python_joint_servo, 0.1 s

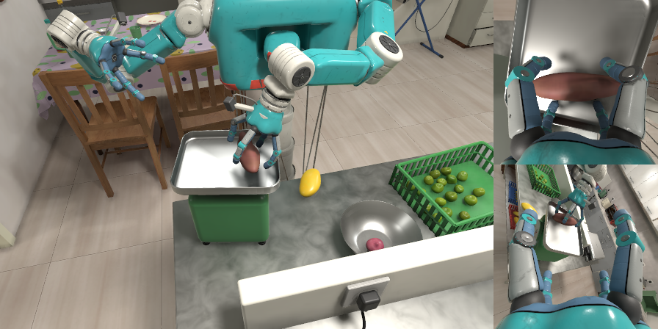R joints 8 59 36 117 117 -80 58, 373 -371 400, 49 81 -32, 87 -50 5, 126, tips 0 -73 123, 72 0 123, 0 72 123, -72 0 123. L joints 84 3 -46 56 -106 83 -64, 509 -134 255, 6 -43 -90, -60 -74 31, 91, tips 0 53 123, 52 0 123, 0 -52 123, -52 0 123. Torso joints 529. Camera 1051 -139 727, -72 0 -69, 5 100 -6
right.servo_j([0.132, 1.024, 0.636, 2.037, 2.049, -1.402, 1.019])
right.gripper.move(0.126)
right.move_thumb(0.000, -0.073, 0.123)
right.move_index(0.072, 0.000, 0.123)
right.move_middle(0.000, 0.072, 0.123)
right.move_ring(-0.072, 0.000, 0.123)
left.servo_j([1.468, 0.061, -0.802, 0.985, -1.853, 1.453, -1.109])
left.gripper.move(0.091)
left.move_thumb(0.000, 0.053, 0.123)
left.move_index(0.052, 0.000, 0.123)
left.move_middle(0.000, -0.052, 0.123)
left.move_ring(-0.052, 0.000, 0.123)
torso.move(0.529)

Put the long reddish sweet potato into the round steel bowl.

right.servo_j([0.132, 1.023, 0.635, 2.035, 2.049, -1.403, 1.016])
left.servo_j([1.458, 0.040, -0.783, 0.968, -1.881, 1.456, -1.120])
left.gripper.move(0.092)
